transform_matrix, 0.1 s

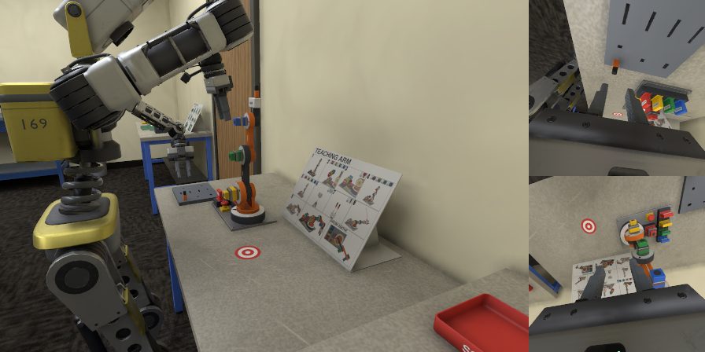R 383 70 1145, 20 0 -98, 0 100 0, 44. L 298 443 863, 0 -51 -86, 100 0 0, 32. Base. Camera 114 -858 1242, 38 88 -29, 92 -40 -1
right matrix: -0.980 -0.003 0.199 0.383 -0.004 1.000 -0.004 0.070 -0.199 -0.005 -0.980 1.145; gripper: 0.044
left matrix: -0.002 1.000 0.000 0.298 0.863 0.002 -0.506 0.443 -0.506 -0.001 -0.863 0.863; gripper: 0.032
base: 0.000 0.000 0.000

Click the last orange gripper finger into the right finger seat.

right matrix: -0.980 -0.003 0.199 0.383 -0.004 1.000 -0.004 0.070 -0.199 -0.005 -0.980 1.144
left matrix: -0.002 1.000 0.003 0.290 0.865 0.003 -0.501 0.448 -0.501 0.001 -0.865 0.829
